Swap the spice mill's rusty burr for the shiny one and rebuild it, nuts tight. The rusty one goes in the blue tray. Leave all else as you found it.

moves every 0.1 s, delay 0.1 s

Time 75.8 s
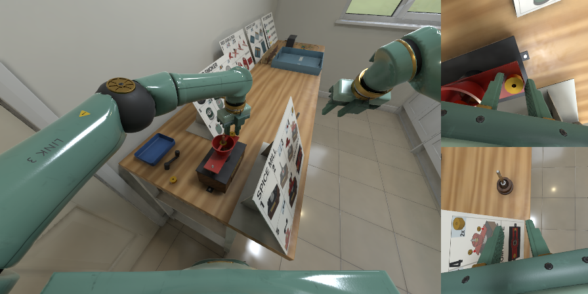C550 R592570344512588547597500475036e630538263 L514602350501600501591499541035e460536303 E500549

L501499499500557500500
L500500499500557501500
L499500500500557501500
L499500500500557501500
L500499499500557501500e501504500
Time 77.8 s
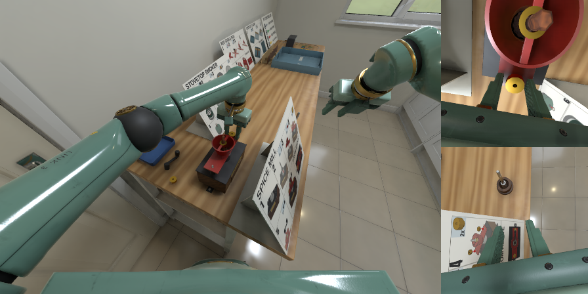C550 R592569344512588547597500475036e630538263 L514602350501600501419500558035e460549302 E500549

L500499499500534500500
hold
L500500499500502500500
L500500500500500500465
hold
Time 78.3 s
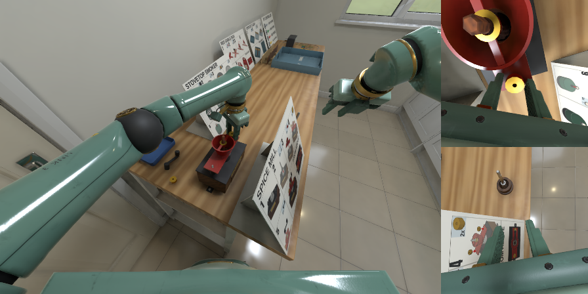C550 R592569344512588547597500475036e630538263 L514602350501600501449499586034e460550301 E500549

hold
hold
L500499499500496500500
L500499499500477500500
L500499499500456499500
L500499499500445499500e498494501
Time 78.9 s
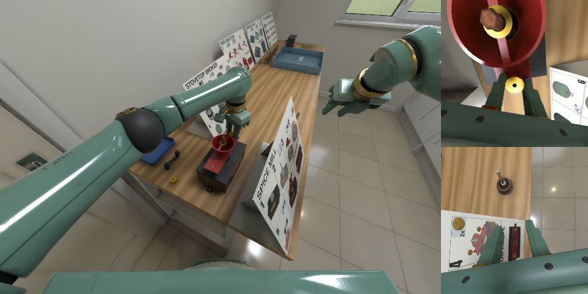C550 R592569344512588547597500475036e630538263 L514602350501600501438500578027e460549301 E500549

L500499499500443499500
L500499499500443499500
L500499499500443499500
L500499499500442499500
L500499499501442499500e498493502
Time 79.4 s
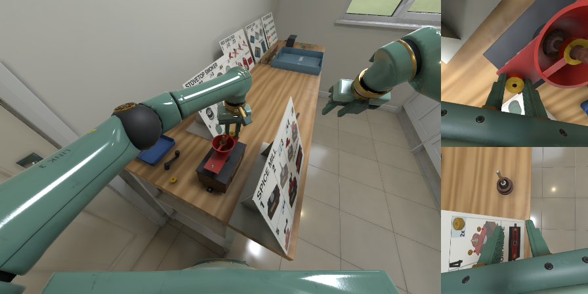C550 R592570344512588547597500475036e630538263 L514602350500600501403501477027e460547302 E500549

L501500499501443499500
L501500499501443499500
L501500499500443498500
L501500500501443498500
L501500500501442499500e498492501
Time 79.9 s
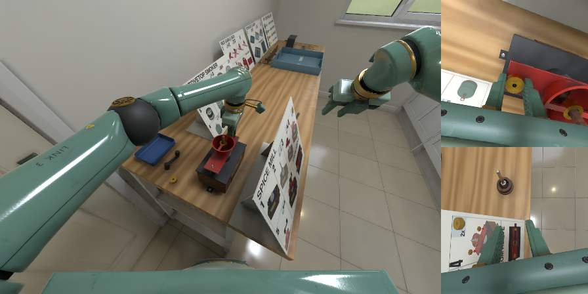C550 R592570344512588547597500475036e630538263 L514602350500600501471501404027e459544302 E500549

L501500500501442499500
L501500500501443499500
L501500500501442499500
L501500501501443499500
L501500501501443499500e501491500
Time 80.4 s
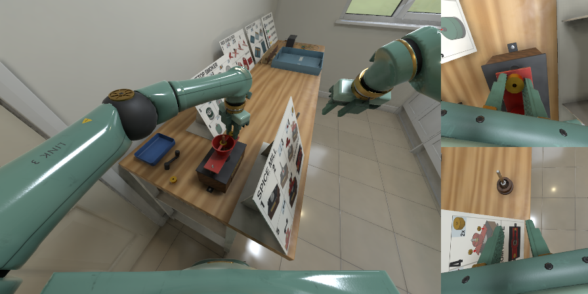C549 R592569344512588547597500475036e630538263 L514602350500600501569500428027e459541303 E500549

L501500501501443499500
L501500501501443499500
L500500501501443499500
L500500501501443499500
L500500501501443499500
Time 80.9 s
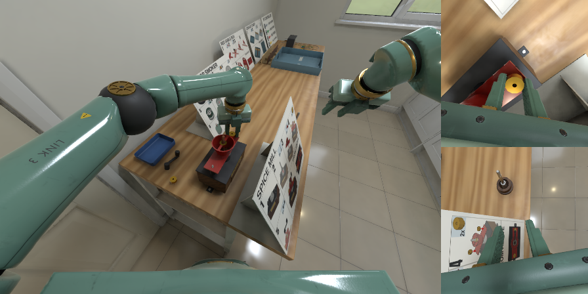C549 R592570344512588547597500475036e630538263 L514602350500600501597499523027e460537303 E500549

L500500501501443499500e502490499
L500500501501443499500
L500500501501446499510
L500500501501466499508
L500500501501487499500
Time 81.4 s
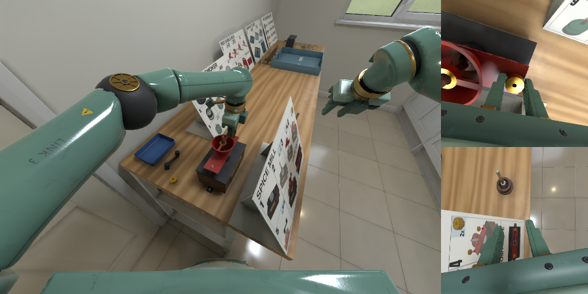C549 R592570344512588547597500475036e630538263 L514602350500600501533499594037e461534302 E500549

L499499500
hold
hold
hold
L500499500500524500500
L500499499500547501500
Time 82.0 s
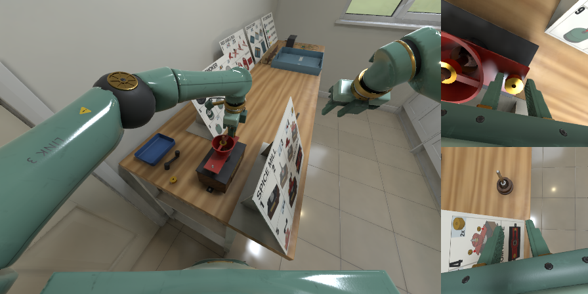C550 R592570344512588547597500475036e630538263 L514602350501600501529499596035e461533302 E500549

L500500499500556501500
L500500499500557501500e498505500
L500500500500557500500
L500499500500557501500
L500500499500558501500
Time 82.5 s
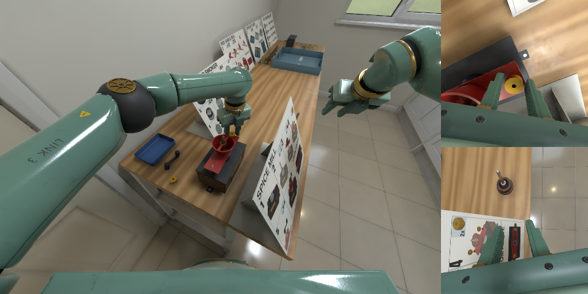C550 R592570344512588547597500475036e630538263 L514602350501600501595499532035e460536303 E500549

L500500499500558501500
L499500499500557501500
L499500500500557501500e499504500
L500500500500557500500
L500499500500557500500
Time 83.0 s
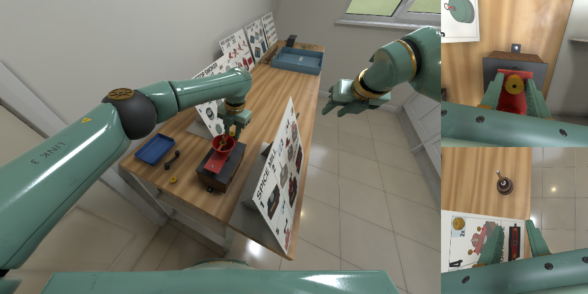C550 R592570344512588547597500475036e630538263 L514602350501600501575500434035e459540303 E500549

L500500499500558501500
L500500499500557501500
L500500499500558501500
L500499500500558501500e500503498
L500500500500557501500
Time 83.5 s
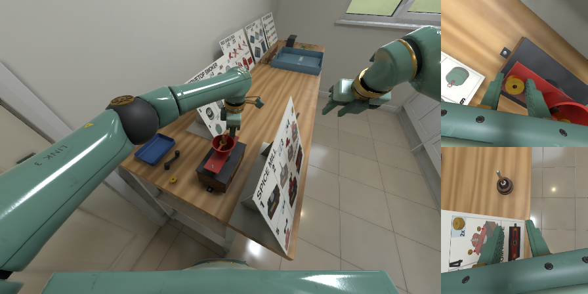C550 R592569344512588547597500475036e630538263 L514602350501600501480501402035e459544302 E500549

L500500499500557500500
L500500499500558500500
L500499500501557500500
L500500499501557501500
L500499499500557501500e501502499
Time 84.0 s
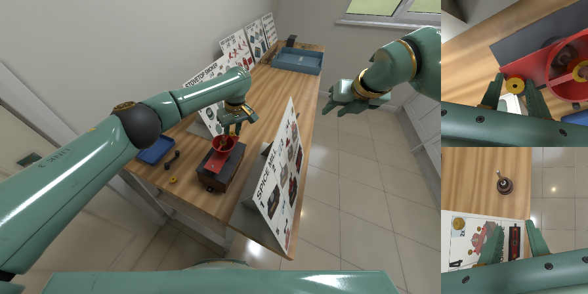C550 R592570344512588547597500475036e630538263 L514602350501600501409501459035e459547302 E500549

L500499500500557501500
L500500500500557500500
L500500499500557500500
L499499499500554501500
L500499500500535500500
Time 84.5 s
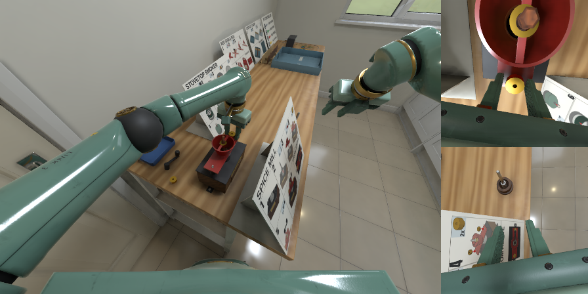C550 R592570344512588547597500475036e630538263 L514602350501600501425500566035e460549301 E500549

L500500500500513500500
hold
L500500499500499500465
hold
hold
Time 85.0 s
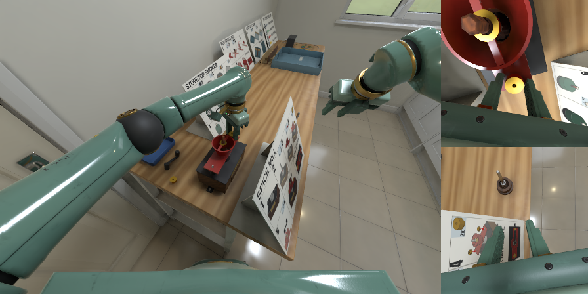C550 R592570344512588547597500475036e630538263 L514602350501600501449500586027e460550301 E500549

hold
L500499500500496500500
L500499500500477500500
L500499500501457500500e497494501
L500499499501446499500
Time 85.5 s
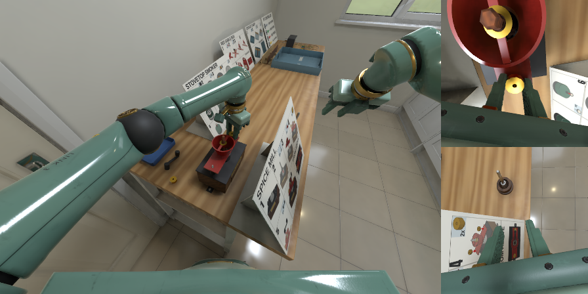C549 R592570344512588547597500475036e630538263 L514602351501600501431500572026e460550301 E500549

L500499499500445499500
L500500499500444499500
L500500499500443499500
L500500499500443499500
L500500499500443499500e500493502
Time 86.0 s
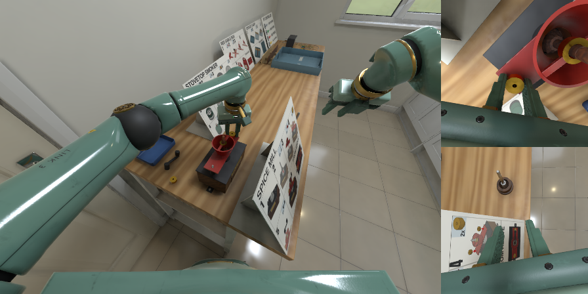C550 R592570344512588547597500475036e630538263 L514602350501600502402501479026e459548302 E500549

L501500499500444499500
L501500499500445499500
L501500500500445499500
L501500500500443499500
L501500500500443499500e499492500
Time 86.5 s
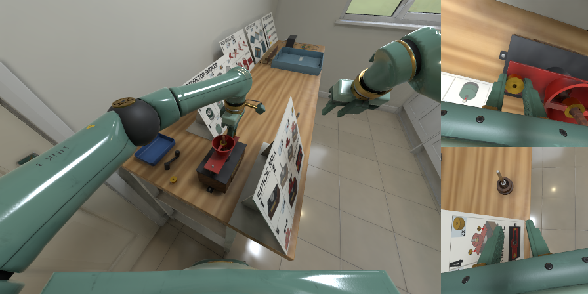C549 R592570344512588547597500475036e630538263 L514602350500600501467501406026e459545302 E500549

L501500500501443499500
L500500500501444499500
L500499500501444499500
L500499500501444499500
L500499500501444499500
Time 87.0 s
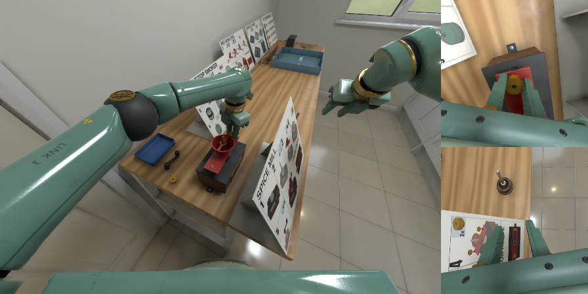C550 R592570344512588547597500475036e630538263 L514602350500600501564500423025e459541302 E500549

L500499500501443499500e498491500
L500499500501443499500
L500500500501445499500
L500500500501444499500
L500500500501443499500e501491500
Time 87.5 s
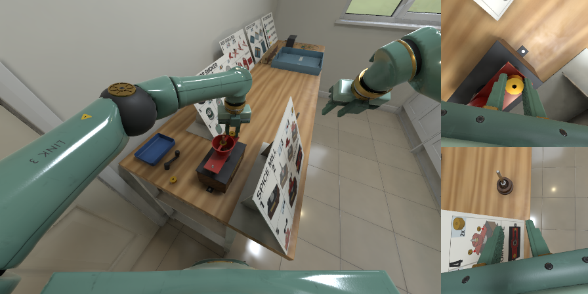C549 R592570344512588547597500475036e630538263 L514602350500600501599499515025e460538303 E500549

L500500500501444499500
L500500500501444499500
L500499500501448499500
L500496500500467499500
L500493500500487499500
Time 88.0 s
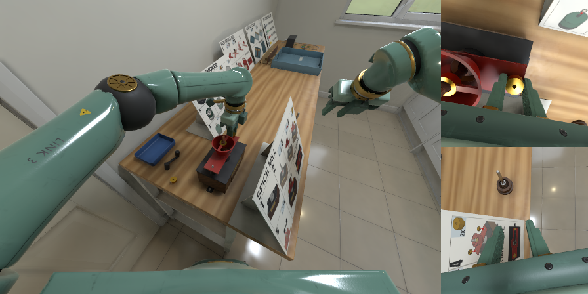C550 R592570344512588547597500475036e630538263 L514602350501600501543499590025e460534302 E500549

hold
hold
hold
L493496501500509501500
L483494502500519501500
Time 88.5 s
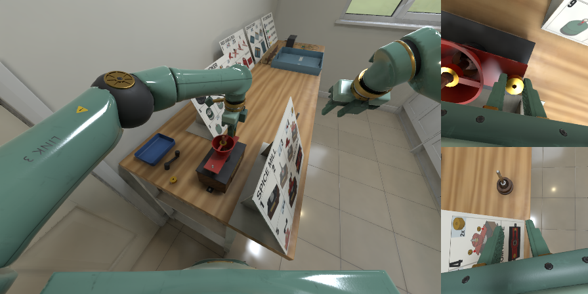C550 R592570344512588547597500475036e630538263 L514601350501600501540498592025e460533302 E500549

L471499504500531500500e472497506
L461505506499540500500
L455511507499546500500
L454515507499548500500
L454518507499550501500
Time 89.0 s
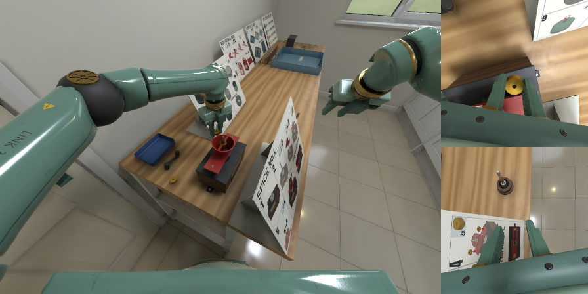C550 R592570344512588547597500475036e630538263 L496603354502600501588498547025e445534305 E500549

L455519507500550501500
L456521507500550501500
L455523506500551501500
L457524506500550501500e477518494
L460526506500549500500e481518494
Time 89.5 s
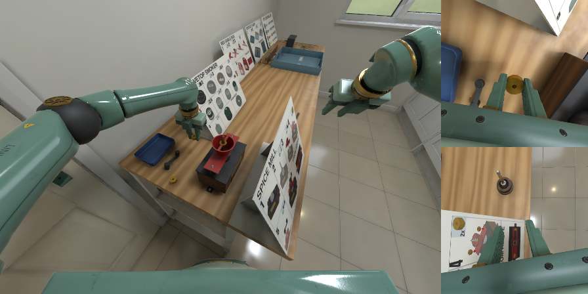C550 R592570344512588547597500475036e630538263 L472614358501600500591500458025e428545304 E500549

L466529505499545500500
L475531504500537500500
L485529502501523501500
L495524500501509501500
L500518499
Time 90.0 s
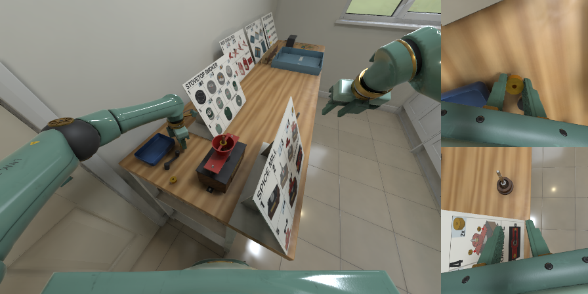C550 R592570344512588547597500475036e630538263 L459629361500600500549500413025e422555301 E500549

L501512500
L500506500
hold
hold
L500503499499500500513
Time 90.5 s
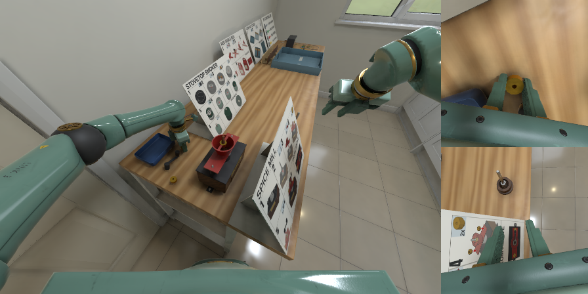C549 R592570344512588547597500475036e630538263 L459633361500600501549500413025e424558300 E500549

hold
L500501500500500500500
hold
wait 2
L501490500
L502477499500502500500
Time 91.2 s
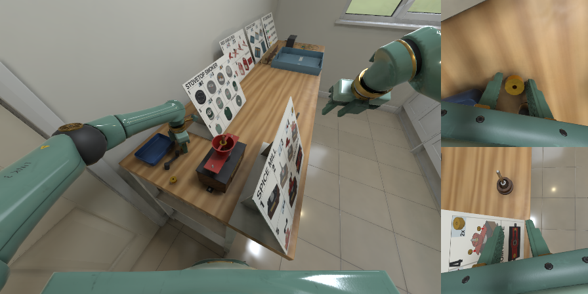C549 R592570344512588547597500475036e630538263 L459633361500600500549500413038e424558300 E500549

L507462496500508500500
L515456490500515500540
L524454486500520500540e493474503
L530458482500522500540
L534461479500522500534
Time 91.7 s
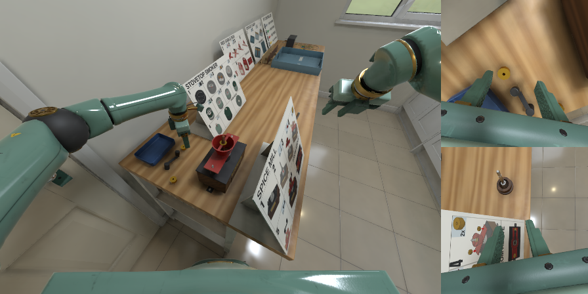C549 R592569344512588547597500475036e630538263 L465615357500600501531501405068e420549301 E500549

L536463478500522500500
L539464477499522500500
L540467476499522500500
L541468476500522500500
L540469476500522500500
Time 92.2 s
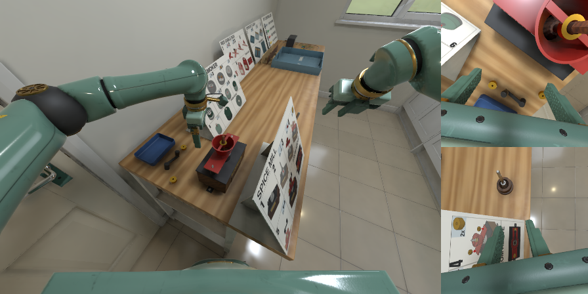C550 R592569344512588547597500475036e630538263 L486595344500600501487501401102e424539303 E500549

L538471476500521500500
L536474478500519500500
L528481483499514500500
L519488488499510500500
L509493494500505499500
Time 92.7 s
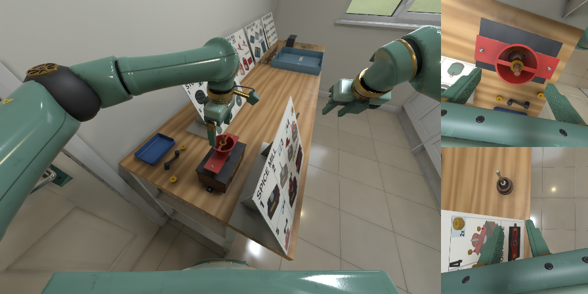C549 R592569344512588547597500475036e630538263 L503582333500600501456501410102e435531305 E500549

hold
hold
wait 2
L500500499
hold
L500500499
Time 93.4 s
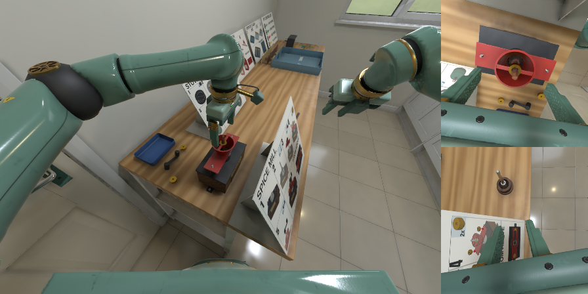C550 R592569344512588547597500475036e630538263 L505581332501600502454502411102e437530305 E500549

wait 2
L500510500
L500521499499500500500
L500526499
L501526500499500500500
L501522499
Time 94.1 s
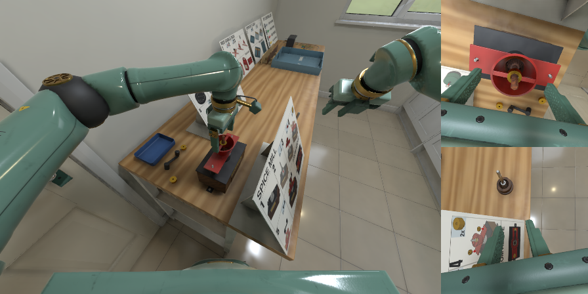C550 R592569344512588547597500475036e630538263 L505590332501600500454501411102e437535305 E500549

L500517499
L499509499
hold
hold
L500499500500500500460
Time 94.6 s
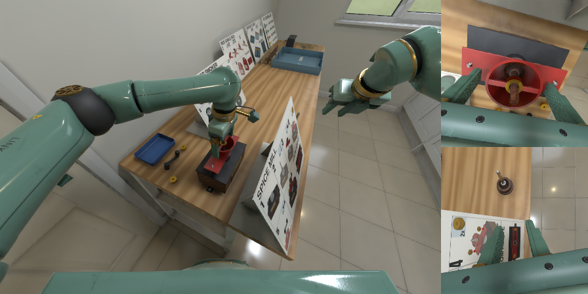C550 R592569344512588547597500475036e630538263 L505596332501600500454500411102e437540305 E500549

L500500500500500500460
L500500500500500500460
L500500499500500500490
L500500499500500500490
L500500499500500500490
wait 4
R500503509 L500489500
R501508520499500500500 L500477500
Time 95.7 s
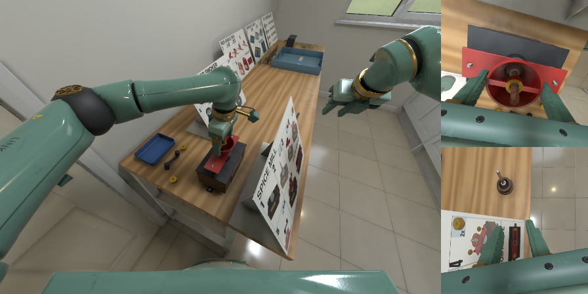C550 R592569344512588547597500475036e630538263 L505596332501600500454500411081e437540305 E500549

R501514532 L500464500
R501517539499500500500 L500458500
R502520543 L500456500
R502521545499500499500 L499458501
R502523545 L495464502
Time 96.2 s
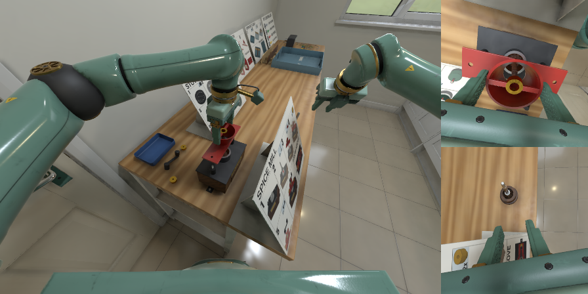C550 R593577361512589544597500475036e622541274 L505579332501600500454500411081e437529305 E500549

R501524545500500500500 L489471505
R501525541500500500500 L480488509
R501525534 L472503512
R501522523 L467520514
R501516513501500499500 L467530515
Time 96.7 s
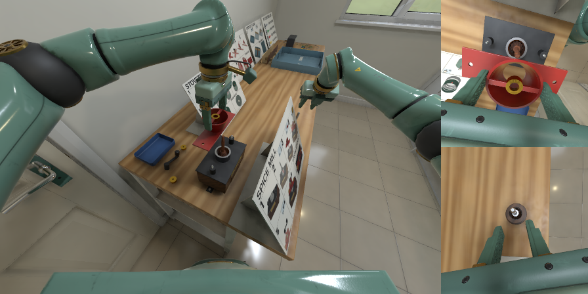C550 R594590383511590542597500475036e605546289 L497570336501600500454500411081e432524304 E500549

R501508505 L469539513
L472542511
R500499499500500500500 L476545509
L480546507
L484548506
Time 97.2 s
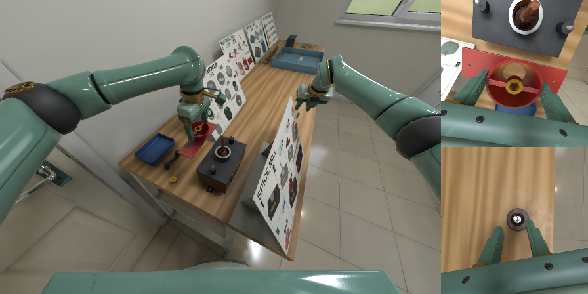C550 R594595386512590542597499475036e601548292 L482591344501600500454501411081e421539303 E500549

L488548504
L492546502
L496541500
L499532499
L500524499
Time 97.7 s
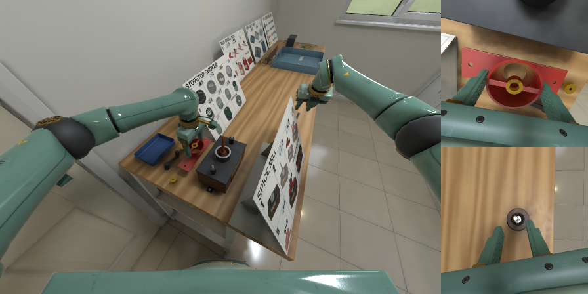C550 R594595386512590542597499475036e601548292 L476617346501600500454500411081e420555300 E500549

L500516499
L501510499
L501504499
R500500500
hold
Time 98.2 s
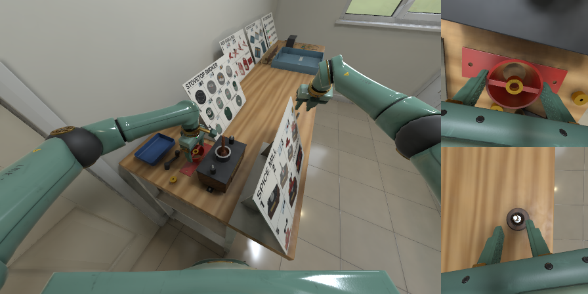C549 R594595387512590542597499475036e601548292 L476625347501600500454501411081e421560299 E500549

hold
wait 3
R501500500
hold
hold
R500499500
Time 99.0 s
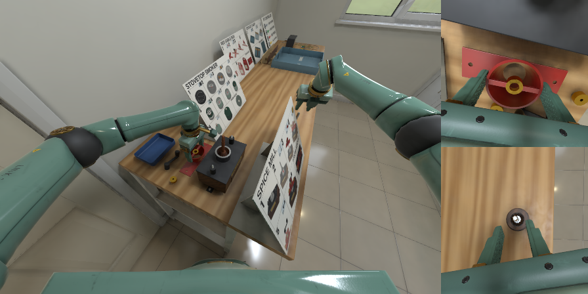C549 R594595387512590542597499475036e601548292 L476625347501600500454501411081e421559299 E500549

hold
L500504499499500500517
hold
hold
L501500499
hold
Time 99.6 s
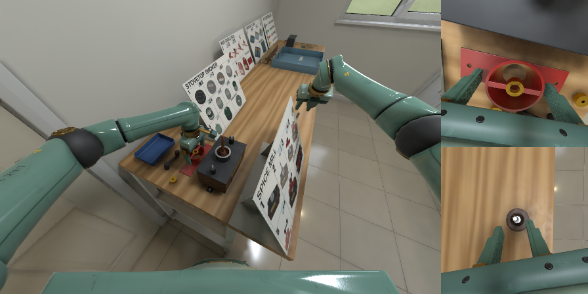C550 R594595387512590542597499475036e601548292 L476626346501600500454500411098e421560299 E500549

hold
R500500500
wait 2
R501509502500501501500 L500489499
R502519506501502501500 L501477499
R503523508 L507466496499495496500
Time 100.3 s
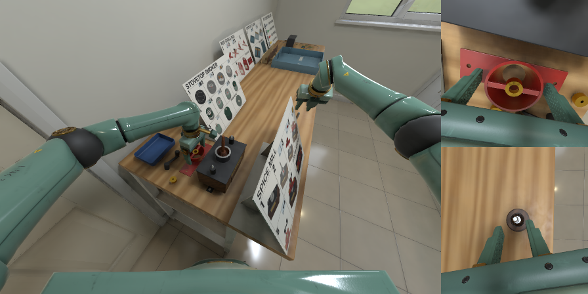C549 R594596387512590542597500474036e600548292 L476625346501600500454500411098e421559299 E500549

R502520508 L515460492498490491460
R502517507500501500500 L522457488497487489460
R502513506 L527457485497486487460
R501507504 L531457483496485486473
R500502501 L531457483496485487500
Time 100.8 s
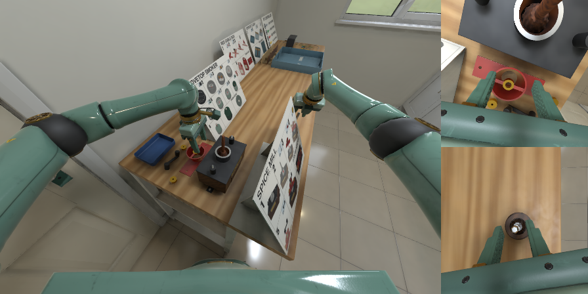C550 R596607391512590542596500472036e592552296 L485604341516599498470503405053e417551300 E500549

L530459483496485487500
L528464484497487488500
L521473488497490491500
R500500500500500500464 L515481492498493494500
L507490496499497497500
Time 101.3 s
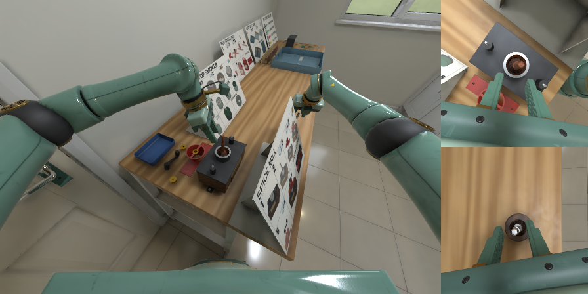C549 R596608392512590542596500472036e592552296 L499585333537593499494501400036e415544301 E500549

hold
hold
hold
hold
L504508499500500499500
L508517499
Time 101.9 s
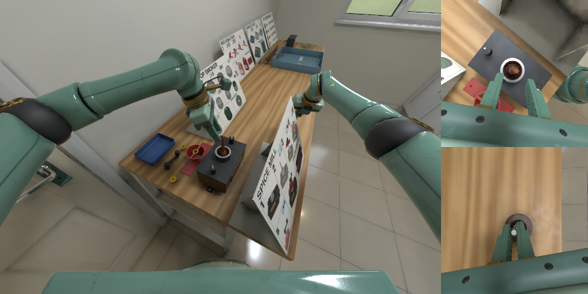C550 R596608392512590542596500472009e591552296 L500583332539592499497500400036e415543301 E500549

L510521499
L510519500
L508517500
L506514499
L503508499
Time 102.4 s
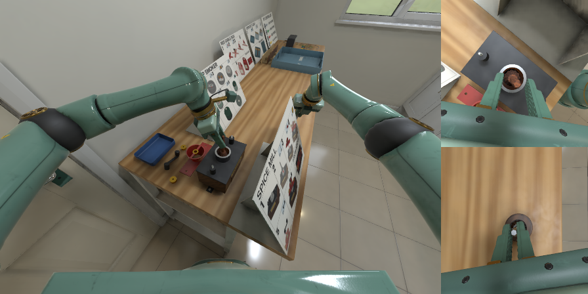C550 R596608392512590542596500472009e591552296 L505592332540592499497500400036e419549301 E500549

hold
hold
L500499499500500500464
hold
hold
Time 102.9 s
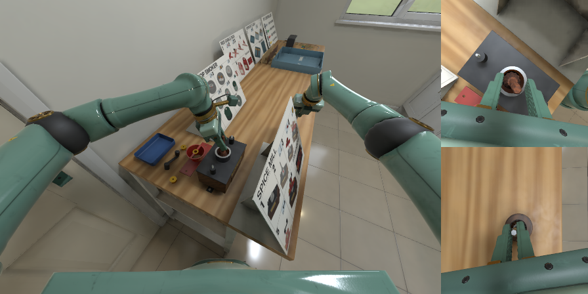C550 R596608392512590542596500472009e591552296 L506594332540592499497500400024e419551301 E500549

hold
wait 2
R500488499 L499489499
R500477499 L499479499
R499467498501499500500 L496472500500499500500
R497462497 L492473501499497501500
